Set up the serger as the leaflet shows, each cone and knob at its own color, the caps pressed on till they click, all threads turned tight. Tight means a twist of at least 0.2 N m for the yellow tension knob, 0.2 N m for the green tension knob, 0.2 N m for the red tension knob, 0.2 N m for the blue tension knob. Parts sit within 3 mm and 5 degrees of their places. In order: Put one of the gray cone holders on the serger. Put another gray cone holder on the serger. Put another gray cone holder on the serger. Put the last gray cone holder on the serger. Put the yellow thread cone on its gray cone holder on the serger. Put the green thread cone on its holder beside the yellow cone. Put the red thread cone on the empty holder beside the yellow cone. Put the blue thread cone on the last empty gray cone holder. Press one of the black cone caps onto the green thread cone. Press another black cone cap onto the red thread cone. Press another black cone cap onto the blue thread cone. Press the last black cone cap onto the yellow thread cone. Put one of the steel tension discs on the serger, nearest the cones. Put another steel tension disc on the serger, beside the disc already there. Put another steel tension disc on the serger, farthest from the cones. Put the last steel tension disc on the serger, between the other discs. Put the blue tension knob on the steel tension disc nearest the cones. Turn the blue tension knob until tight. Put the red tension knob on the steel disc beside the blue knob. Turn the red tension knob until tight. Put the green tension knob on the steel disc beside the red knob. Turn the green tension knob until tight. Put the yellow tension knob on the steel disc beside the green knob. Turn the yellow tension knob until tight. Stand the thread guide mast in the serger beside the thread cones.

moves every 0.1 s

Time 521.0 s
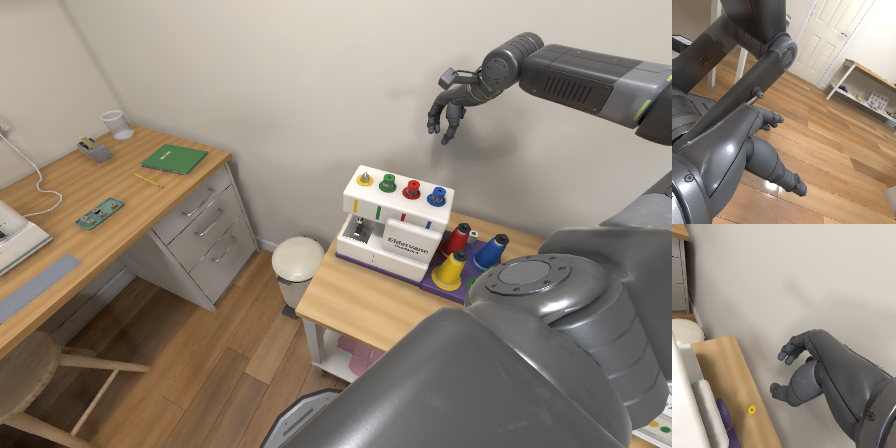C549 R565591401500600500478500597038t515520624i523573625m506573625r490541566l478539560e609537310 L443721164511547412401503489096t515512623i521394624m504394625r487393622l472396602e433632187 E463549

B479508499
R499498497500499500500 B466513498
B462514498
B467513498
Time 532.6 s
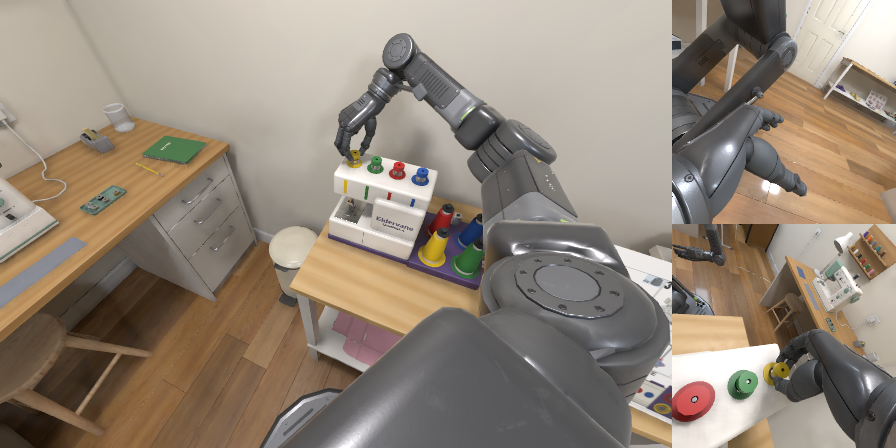C549 R512599393500600500407500462017t514531624i524565625m505563625r489543556l478542551e571567342 L444721164511547412401503489096t515512623i521394624m504394625r487393622l472396602e433632187 E463549

R499500499500544499500
R500500498500555500500t506538481i497478492m500482492
R500500498500557500500t507534484i496482493m498484493e544484475
R500500498501554500500t508531487i496484494m498485494
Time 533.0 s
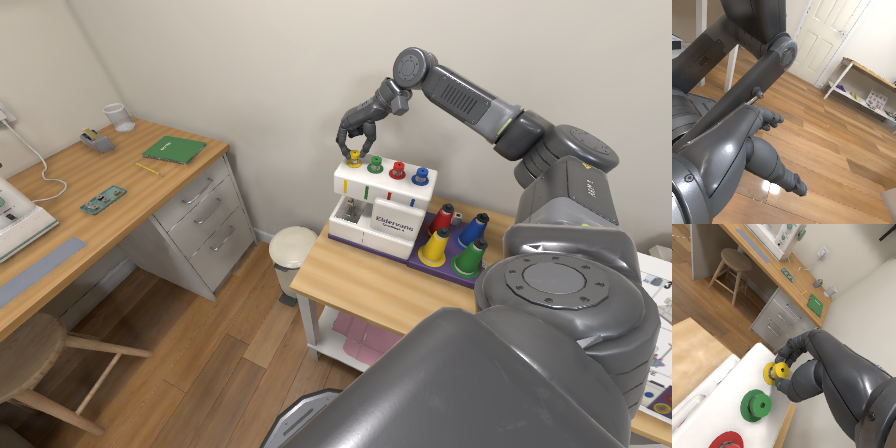C549 R512599393501600500405501531017t512532624i525563625m507564625r489543556l478542551e587564334 L444721164511547412401503489096t515512623i521394624m504394625r487393622l472396602e433632187 E463549

R499500499501552500500t509526490i496486495m499487495
R499500499500551501500t508524491i496487496
R498500499500551501500t508523492m499488495
R498501499500551500500t507522492i497487496
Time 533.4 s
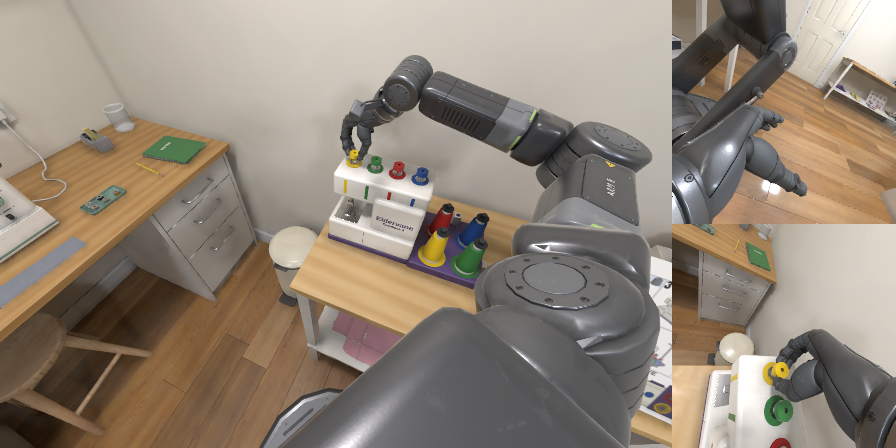C549 R512599392500600500446500584019t515531624i524565625m506564625r489543556l478542551e592561331 L444721164511547412401503489096t515512623i521394624m504394625r487393622l472396602e433632187 E463549

R498501499500555499500t505523492
R498501499500558499500t504526490i498484495m500488495
R497500499500561500500t504529488i497482493m500486494
R497500500500558500500t504530487
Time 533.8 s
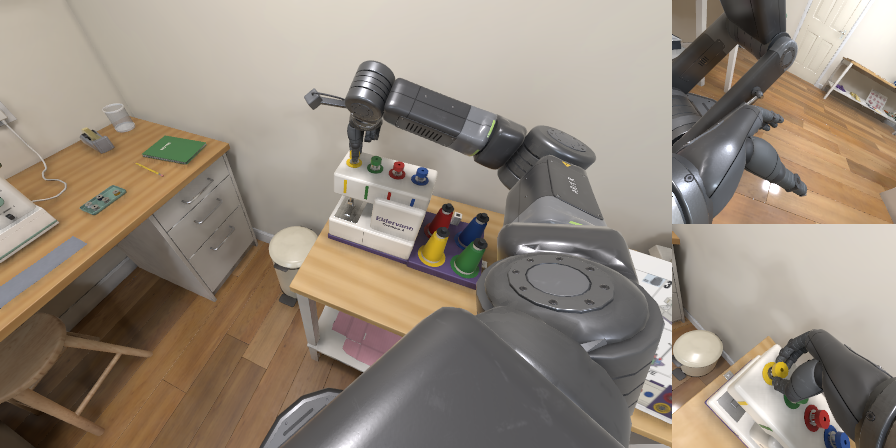C549 R512599392499600500520500598018t516531624i524564625m506563625r489543556l478542551e582566337 L444721164511547412401503489096t515512623i521394624m504394625r487393622l472396602e433632187 E463549

R498500500500539499500e466508516
R498500500500517499500t505531487
R499500500500504499500t506532486i497482494m499485494
Rt505529489i497484495m499487495
